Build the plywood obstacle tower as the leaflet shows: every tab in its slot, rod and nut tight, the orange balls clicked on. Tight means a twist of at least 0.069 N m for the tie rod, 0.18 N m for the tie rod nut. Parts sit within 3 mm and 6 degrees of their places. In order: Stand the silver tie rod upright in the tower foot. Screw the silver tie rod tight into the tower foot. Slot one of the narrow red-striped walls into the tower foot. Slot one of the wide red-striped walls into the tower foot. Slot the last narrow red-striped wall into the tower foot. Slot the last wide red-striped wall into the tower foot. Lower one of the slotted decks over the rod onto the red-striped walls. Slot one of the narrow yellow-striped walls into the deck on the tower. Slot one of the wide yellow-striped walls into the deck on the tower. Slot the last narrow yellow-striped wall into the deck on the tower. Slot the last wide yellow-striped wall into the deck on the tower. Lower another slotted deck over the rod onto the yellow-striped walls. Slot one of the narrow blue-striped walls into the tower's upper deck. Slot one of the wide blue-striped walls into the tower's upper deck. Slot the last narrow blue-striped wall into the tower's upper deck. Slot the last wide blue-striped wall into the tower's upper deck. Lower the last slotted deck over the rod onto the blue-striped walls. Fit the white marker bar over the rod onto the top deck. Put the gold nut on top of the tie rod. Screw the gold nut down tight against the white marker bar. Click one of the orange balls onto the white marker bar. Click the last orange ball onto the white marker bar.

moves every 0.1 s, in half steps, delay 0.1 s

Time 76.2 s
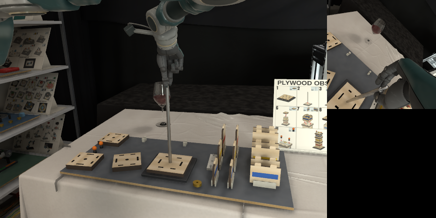C516 R500540468499600500517500599014t514532624i523560625m506561625r490540564l478540557e522476365

R496500499
hold
Rl501500501
Rt501503500i500497500m500496500
Rt501504500i500496500m500495500
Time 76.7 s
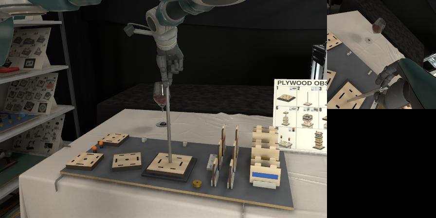C516 R500540468499600499517501599013t515532624i523560625m506561625r490540566l479539559e522476366

R496498499500502500500t500504500i500496500m500495500
R496498499500504500500t500499500i500496500m500495500
R498500499502506500500i500496500m500497500
R498500499502510500500i500495500m500500499
R498500499500516500500i500495500
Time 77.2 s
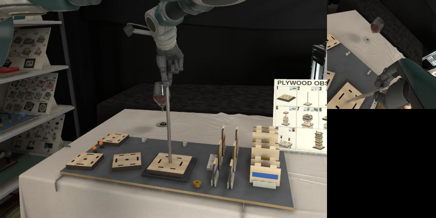C516 R500540468499600500520500598008t515532624i524554625m506556626r490540566l479539559e522476366

R496498499500530500500t501506498i500499499m500496498
R496498499500546500500t501510497i499499498m500494498r500500497l500500497e504494524
R496500499498564500500
R498498499498576499500t501509498i499497499m500493498
R498498499500580498500t502511497m499492497r500500497l501500498e505498573
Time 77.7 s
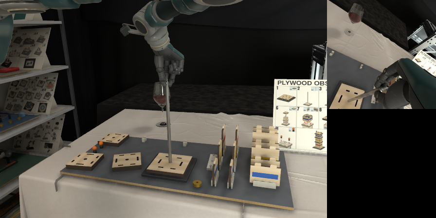C516 R500541468498600500556501583004t514535623i523552624m507556625r490540563l479539557e523476371

R498498499500582498500t503512497i499496499m499490496l501501498
R498500499500582498500t503514495i499496498m499489494r500500497l501501498
R498500499498572499500t503515495i499496498m499488494r500500497l500500498
R497498497498544500500m499487493l500500498
R497498497t505515495i499498499r499501497l500500498
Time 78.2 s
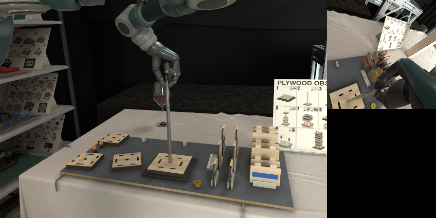C516 R500541468499600500596501527002t512537623i523550623m506557626r491540559l479540554e522476392

Rt506513496i500499500m499487494l500501498
Rt506515495i499498499m498486493
R498498499500498498500t504510497m499491496
R498498499500492498500t500502499i499499499m501498499r500500501l500499501e503494493
R498498499500478500500t499499500i500500499m501502500e503494477
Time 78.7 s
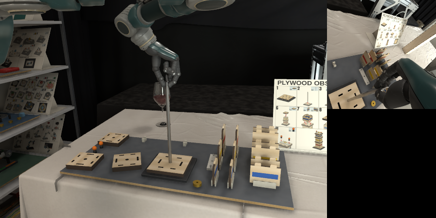C516 R500540468499600500596500527001t513537623i523551624m505556626r490541557l479541552e522476393

R498500499500446502500t499498500i500501500m501502500
R498500499500416502500t500498500i500502500m501503500
R497498497500402500500t500497500i500502500m501503500
R495498497502400500500t500497500i500503500
R496498499502404500500t500498500
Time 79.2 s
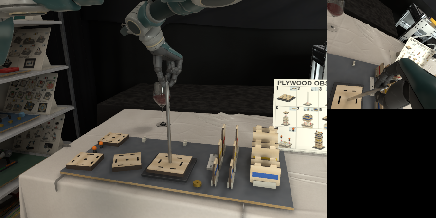C516 R500540467499600499563502578009t512533624i523554624m507560626r490541558l478540553e523476378

R498498500502414501500t500501500
R499496502504444501500
R499498502504476501500
Rt501500500i500503500m500501499r500500502l501500502
Ri500503501
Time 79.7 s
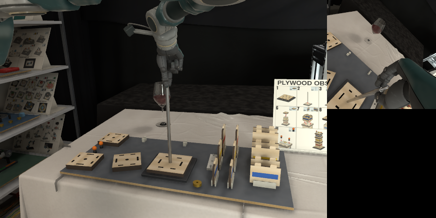C516 R500540468499600500517500599011t512533624i523556624m507561626r490541558l478540553e522476366

Rt503499501m499496500r500500508l500499506
Ri501499502m499495500
Ri500497501m499495500r500500505
R495498497500502498500i500496500m500494499
R495498497500506498500i500493500m500495500l501500501
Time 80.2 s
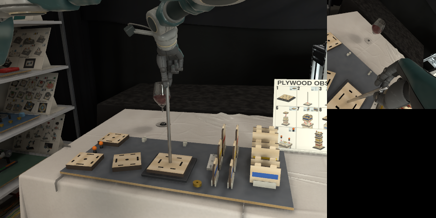C516 R500540468499600500517500599010t515532625i524556626m506557625r490540566l478539559e522476366

R496498499500508500500m500497500
R498500499500514500500t500506498i500498498m500498498r500500499l501500500
R498500499500526500500t501513496i498497497m500496496r500500497l500500498
R497500497500540500500i499499498m500496497l501500497
R496498499500558500500t501511497i499498499m499494497r500500497e507494537
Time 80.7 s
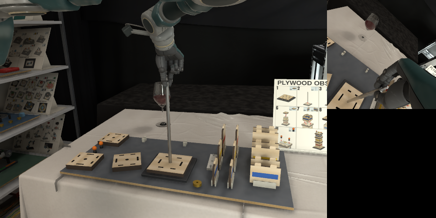C516 R500541468499600500532500595004t515535624i523551624m507556625r490540564l479539558e522476367

R498498499498574500500i499497499m499492497r500500497l501501497
R498498500500580500500t502510497i499496498m499491496r500500497
R498498499500582498500t503512496i499496498m499490495r500500497l500500498e504498579
R498498499500582498500t505514495i499496498m499489495r500500497l500500498
R498498499498580499500t504515495l500500498
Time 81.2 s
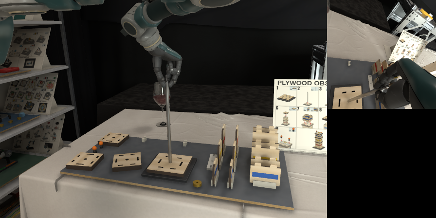C516 R500541468499600501587500549001t513537623i523549623m506556625r490540560l479539554e523475386

R498498499498554500500t504512496i500498500r500501497l500501498
Rt505514495i500498499m499488493l500501498
R497498497500504500500t505512496i500499500m499488494
R497498497t505514495m500487493r499501499l500501499
Rm501488494
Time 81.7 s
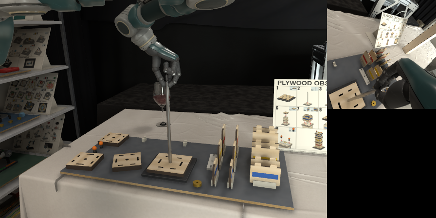C516 R500541468499600501596501526000t514537623i523549623m505556625r490541557l479541552e522476393

Rt503511496i499498499m500490495r500501499
R498498500500494500500t501504499i499499499m499496498
R498498500500486500500t499499500i499500500m499500500r501499500l500499500
R498498499500456500500t500499500i500501500m500501500
R498498499500422500500t500498500i500502500m500502500
R497498497502404500500t500498500i501503500m500502500
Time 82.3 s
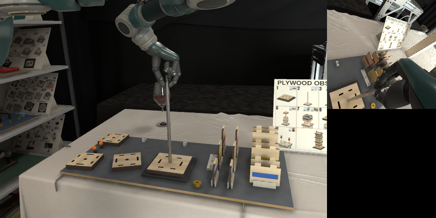C516 R500541468499600500592501540003t514536623i523549624m505558626r491541557l478541551e523476389

R497498497502400501500t500498500i500504500m499502500
R497498497502402501500i500503500
R498498499502408500500i500502500
R496498501502432500500t500502500
hold
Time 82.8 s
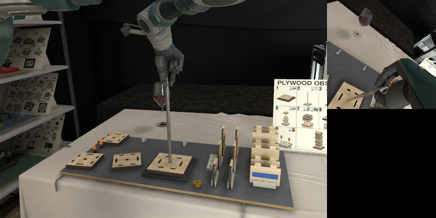C516 R500541467499600499531501595009t514533623i524554624m504560626r491541557l478540551e522476368

R498498500502492501500i500499500
R498498499t500502499
Ri500499500
Rt500501500i500502501m501500500r500500503l501500502
Rt501498501i500499502m502495500r499499509l501499508
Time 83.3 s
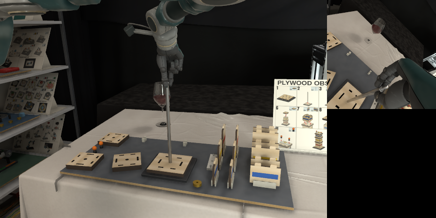C516 R500540468499600500517501599008t514534623i524554624m504560626r491541557l478540551e522476366

hold
R496498499500502500500i500496500m501495499
R496500499500504500500i500496499m500494499
R496500499500506500500t501506499i499497499m500497499
R498498499500510500500t501512497i499495498m500495498r500501498l500500498
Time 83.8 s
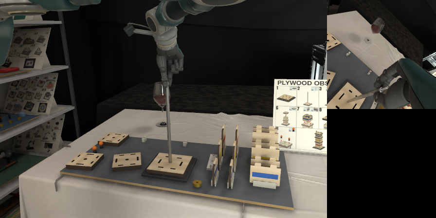C516 R500540468499600500519500598006t515532624i524552625m506555625r490540566l479539559e522476366

R497498497500516498500t501510497i499497498m500497497r500500497
R496498499500522498500t501511497i499496498m500495497l501500497
R496498499500520500500t501511496i499496498m499493496r500500497
Rt501512496i498495498m499492496r500500497l501501498
R498498499l500500498
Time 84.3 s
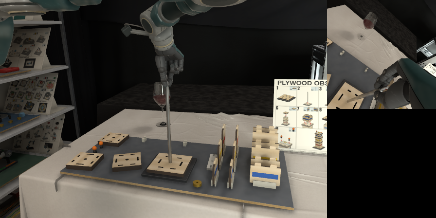C516 R500541468499600500532501595003t515535624i523550624m506555625r490540562l479539556e522476368

Rr500500497l500500498
Rl500500498
hold
Rr500501498l500501498
R500496498
hold
Rr500501499l500501499
Rt502514496m500491496
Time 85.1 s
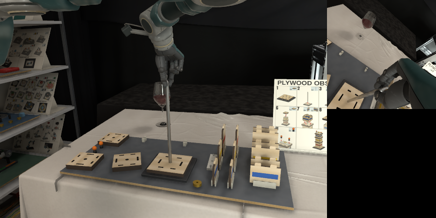C516 R500540468499600500533501594002t515535624i523550624m506555625r490541557l478541552e522476368

R498496499t502516495i499494498r500501499l500501499
R498496499500506500500t502518494i499493498m500489495r500501499
R498496499500522500500i498493497
R498496499500538498500i498492497m499488494r499501499
R498498499500546498500t501515495i498494498
R498496499500544500500t502512496i499496499m498490495
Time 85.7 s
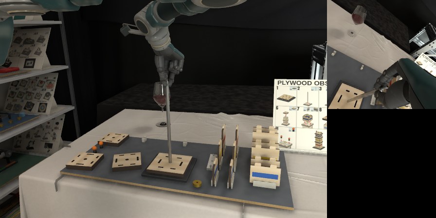C516 R500540468499600500550501586001t514536624i523548624m507555626r490542556l478542551e522477370

R498496499500528500500m498489495r500501500
Rt504513496i499498499
Rt505515495i499497498
Rt505517494i499496498m500488494
R498498499500504500500t506519493i498494497
R498498499500522500500m500488493
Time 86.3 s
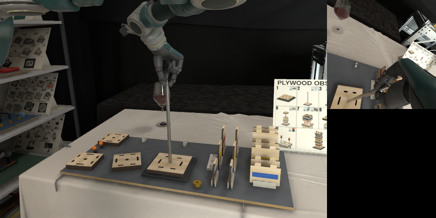C516 R500540468499600500564500577000t513536624i524548624m506555626r490543556l478542551e523477375

R498496499498538500500t505516495i498495499m499488494
R498498499498546500500t505514496i499497499m499489495
R498498499500544500500t506513496m499488494
R498498499500528498500
R497498497i500500499
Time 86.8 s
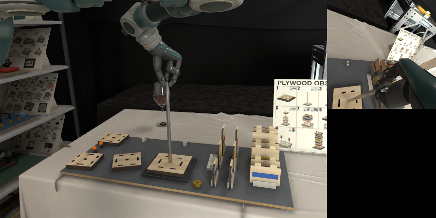C516 R500540468499600501585501552000t514536624i523546624m507555626r490543556l478542551e523478384

R497498497500502500500
Rm498487494
Rt505516495m498486493
Rt505517494i501504501
Ri500504501
Rm497486492
Ri500504501
Rm497487493
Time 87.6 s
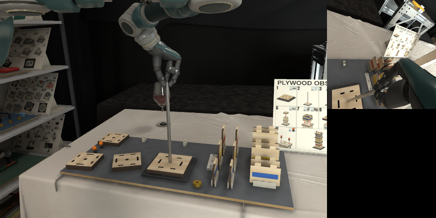C516 R500540468499600500586501551001t514536624i523547625m508556626r490543556l478542551e523478384

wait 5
R498498499500514500500
R498498499500528500500
R498498499500536500500
R497498497500536500500
R497498497500524500500
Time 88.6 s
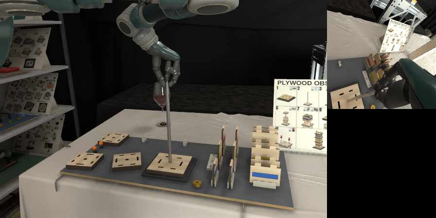C516 R500540468499600501593501536000t513536624i523547624m508557626r490543556l478542551e523479389

hold
hold
R499498496t503512496i500503501m498489495
R499496496500496500500t501504499i500501501m499496499
R499496496500492500500t500499500i500501500m500501500
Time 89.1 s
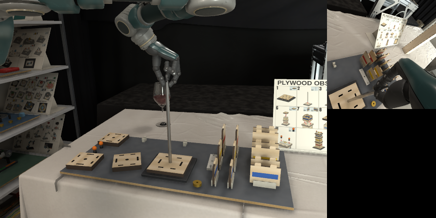C516 R500540468499600501596501526000t515537624i522546624m508557626r490543556l478542551e522479392

R499498494500488500500t500499500i500502501m500501500e503488485
R501498494500480498500t500498500i500502501m500502500
R501498494500468500500t500498500i500503501m500502500
R503498495500442500500t500494500i501510502m500505499r500499501l500499501
R503498495500416500500t500495500i502516500m499504498r500500503
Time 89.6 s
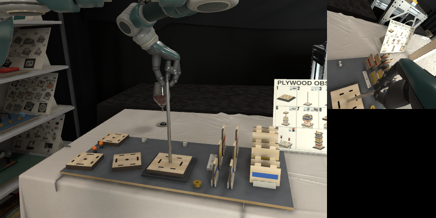C516 R500540468499600500589501545005t515534624i522548625m508561627r490543556l478542551e523478387

R501498496500404500500t500498500i502519499m499502499r500499505l501498505
R500500498502402500500i501517497m498500499r500497505l501499503
R497498503502406500500i500505499m499499500r500498506l501499506
R495498503502410500500i500497501r500500503
R495496503502416501500m500499500r500501503l500499504
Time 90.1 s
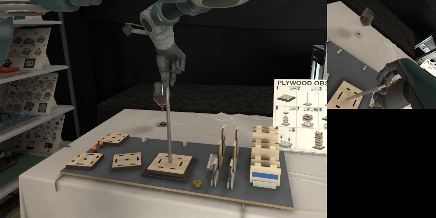C516 R501540467499600498528502596019t515531624i524568624m507563625r490540563l479540557e522477368

R497496503502420501500r500500502l500500502
R499496502504430501500
R499496502504458501500
R496498501502484500500
R496498499
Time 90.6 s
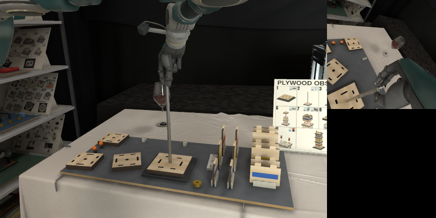C516 R501540468499600499474501597017t515531624i524563625m507562625r490541566l478539560e522477365

hold
Rt500502500i500497500m500497500
R497500497500502500500t500504500i500495500m500495500
Rm500495500
R495498497500502500500t500504500i500495500m500495500
R495498497500502500500t500499500i500495500m500495500
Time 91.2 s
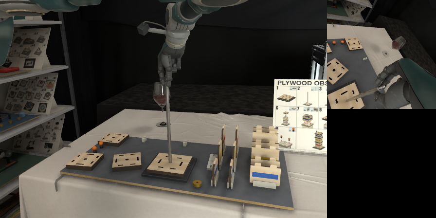C516 R501540468499600499474501597010t515533624i524558625m507558625r490541566l478539560e522477365

R496498499500504500500i500495500m500495500
R496500499500506500500t500501500i499497500
R496498499500510500500t501508498i499497498m499498498l501500499
R497498497500514500500t501512497i498496498m499497498r500500497l501500497
R498498499500518500500t502515495i498494497m499495497
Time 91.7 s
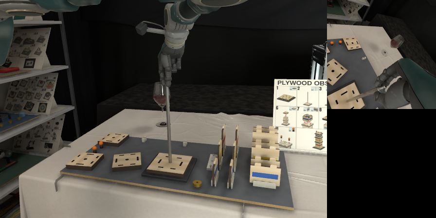C516 R501540468499600499479501598005t515533624i524554626m506553625r490541566l479539559e522477365

R498498499502520500500r500500497
Rt502514496i498492497r500500497l500500498
Ri498491497l501500498
R496498501500502500500t503514496m500496498r500500497l501501498
Rt503514495r500500497l500501498
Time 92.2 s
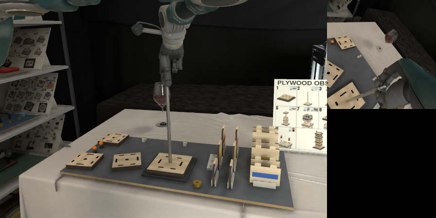C516 R501540467499600500490500600002t514536624i523555625m506551624r490540561l479539555e521477364

Rt503516494i498490496l500500498
R498498500500504498500t504519493i498489495m500495497r500501497l500500498
R498498500500520498500l500501498
R498498499500538500500
R498498499500548500500r500501499l500501499
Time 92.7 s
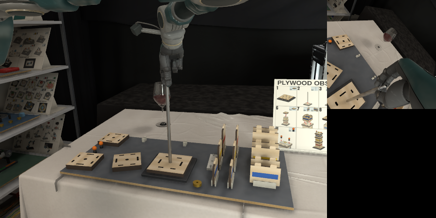C516 R501540467499600499497501600001t513537624i524554625m506551624r490541557l479540552e521477364

R498498500500546500500
R498498500500528498500i497491497m500494497r499501499
hold
hold
R498498500500502500500
